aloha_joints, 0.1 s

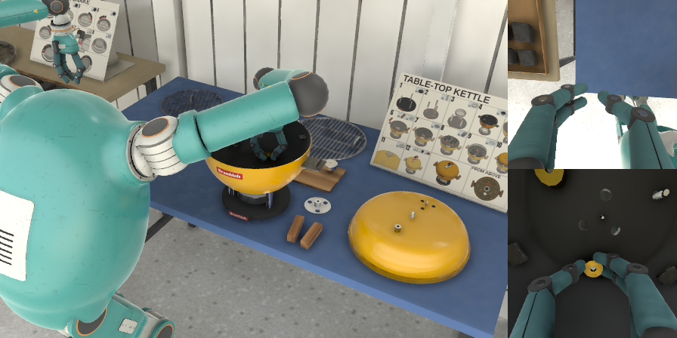R joints 126 81 -108 113 -78 69 129, 473 -269 117, 1 -1 -100, -24 97 -1, 14, tips 0 -17 144, 12 9 146, -12 19 146. L joints 96 111 -54 123 -66 95 -48, 369 368 252, 0 -1 -100, 2 -100 1, 14, tips 0 16 145, 12 -15 146, -12 -15 146. Torso joints 404. Base. Camera -687 -913 987, 71 42 -57, 51 -86 -1
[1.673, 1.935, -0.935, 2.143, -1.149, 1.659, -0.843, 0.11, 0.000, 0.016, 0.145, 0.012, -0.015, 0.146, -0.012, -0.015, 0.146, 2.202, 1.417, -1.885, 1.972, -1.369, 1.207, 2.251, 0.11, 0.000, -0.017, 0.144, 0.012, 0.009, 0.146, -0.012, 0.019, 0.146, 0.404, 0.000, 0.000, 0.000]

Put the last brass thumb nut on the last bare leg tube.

[1.672, 1.934, -0.936, 2.141, -1.150, 1.659, -0.845, 0.12, 0.000, 0.017, 0.145, 0.012, -0.015, 0.146, -0.012, -0.016, 0.146, 2.202, 1.406, -1.882, 1.959, -1.360, 1.204, 2.483, 0.00, 0.000, 0.006, 0.134, 0.012, -0.006, 0.139, -0.012, -0.002, 0.138, 0.404, 0.000, 0.000, 0.000]
